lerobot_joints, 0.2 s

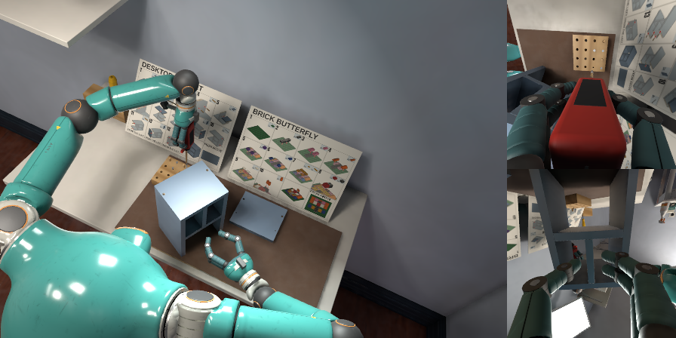R joints 54 94 -96 134 58 43 -97, 321 -162 163, 46 89 -1, -89 46 0, 30, tips 0 -24 145, 12 22 146, -12 23 146. L joints 105 35 -65 65 -86 103 52, 556 65 263, -2 -1 -100, 100 -2 -2, 35, tips 0 25 145, 12 -27 146, -12 -27 146. Torso joints 468. Base. Camera -190 -337 1284, 58 12 -80, 38 -91 13
{"right_j1.pos": 53.9, "right_j2.pos": 94.5, "right_j3.pos": -96.2, "right_j4.pos": 133.7, "right_j5.pos": 57.7, "right_j6.pos": 43.0, "right_j7.pos": -96.7, "right_grip.pos": 23, "right_thumb_x.pos": 0.0, "right_thumb_y.pos": -24.0, "right_thumb_z.pos": 145.1, "right_index_x.pos": 11.5, "right_index_y.pos": 22.5, "right_index_z.pos": 146.5, "right_middle_x.pos": -11.5, "right_middle_y.pos": 22.8, "right_middle_z.pos": 146.2, "left_j1.pos": 105.1, "left_j2.pos": 35.5, "left_j3.pos": -64.5, "left_j4.pos": 64.8, "left_j5.pos": -86.2, "left_j6.pos": 102.7, "left_j7.pos": 51.5, "left_grip.pos": 28, "left_thumb_x.pos": 0.0, "left_thumb_y.pos": 25.3, "left_thumb_z.pos": 144.6, "left_index_x.pos": 11.5, "left_index_y.pos": -26.9, "left_index_z.pos": 146.4, "left_middle_x.pos": -11.5, "left_middle_y.pos": -26.9, "left_middle_z.pos": 146.2, "t1.pos": 468.3, "forward.pos": 0.0, "left.pos": 0.0, "turn_left.pos": 0.0}

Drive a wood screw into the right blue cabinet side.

{"right_j1.pos": 53.8, "right_j2.pos": 94.4, "right_j3.pos": -96.3, "right_j4.pos": 133.6, "right_j5.pos": 57.7, "right_j6.pos": 43.1, "right_j7.pos": -96.7, "right_grip.pos": 24, "right_thumb_x.pos": 0.0, "right_thumb_y.pos": -24.3, "right_thumb_z.pos": 144.9, "right_index_x.pos": 11.5, "right_index_y.pos": 23.0, "right_index_z.pos": 146.4, "right_middle_x.pos": -11.5, "right_middle_y.pos": 23.2, "right_middle_z.pos": 146.3, "left_j1.pos": 111.9, "left_j2.pos": 37.3, "left_j3.pos": -68.6, "left_j4.pos": 64.6, "left_j5.pos": -79.0, "left_j6.pos": 104.0, "left_j7.pos": 51.9, "left_grip.pos": 16, "left_thumb_x.pos": 0.0, "left_thumb_y.pos": -8.8, "left_thumb_z.pos": 128.5, "left_index_x.pos": 11.5, "left_index_y.pos": 4.0, "left_index_z.pos": 134.4, "left_middle_x.pos": -11.5, "left_middle_y.pos": 4.0, "left_middle_z.pos": 134.2, "t1.pos": 468.9, "forward.pos": 0.0, "left.pos": 0.0, "turn_left.pos": 0.0}
